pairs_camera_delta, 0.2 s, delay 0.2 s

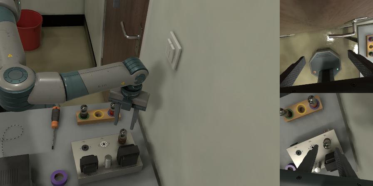R -57 111 1146, -15 69 71, 96 27 -5, 49. L -115 -417 1341, -14 69 71, 25 72 -65, 128. Camera 1063, 14 -69 -71

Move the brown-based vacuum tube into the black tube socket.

R: position x=-2 y=+13 z=+13 rotation rx=+0.5 ry=-3.2 rz=-4.4 | L: position x=+0 y=+0 z=+0 rotation rx=+0.0 ry=+0.0 rz=+0.0
